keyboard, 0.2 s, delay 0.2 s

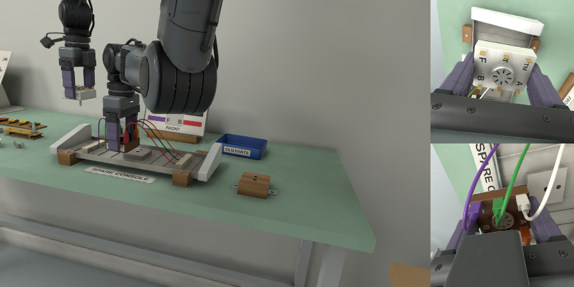R -225 243 742, 0 100 1, 26 -1 97, 71. L -382 141 862, 0 100 -1, 25 1 97, 71. Base. Camera 309, 2 30 95, 100 -7 0

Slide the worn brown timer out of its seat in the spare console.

R> a3 f12 s11 i6 l1 x10 L> d40 s11 x10
